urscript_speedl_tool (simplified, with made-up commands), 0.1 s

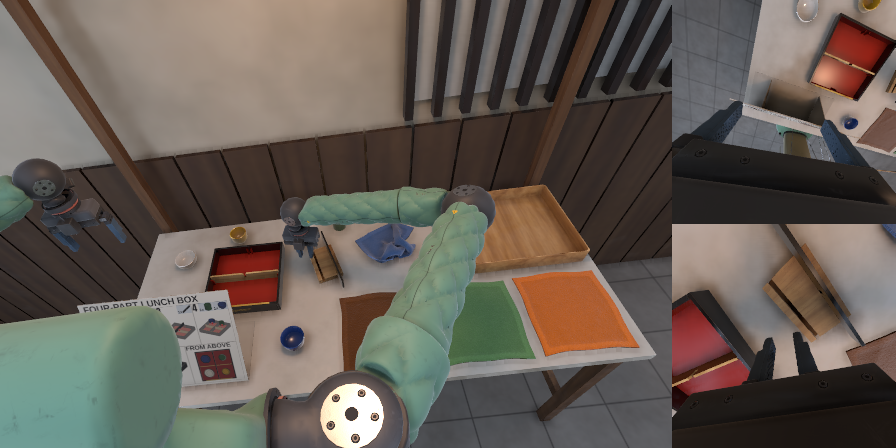R -205 978 756, 0 100 0, 99 0 -17, 26. L -675 648 582, 0 100 0, 99 0 16, 110. Base. Camera 1878, -8 74 67, 99 10 0

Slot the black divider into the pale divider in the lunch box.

right: speedl(in_tool([0.021, 0.109, 0.002, 0.00, 0.00, -0.63]), a=5)
right: rq_move(194)
left: speedl(in_tool([0.000, 0.000, 0.000, 0.00, 0.00, 0.00]), a=5)
left: rq_move(0)
set_base([0.000, 0.000, 0.00])
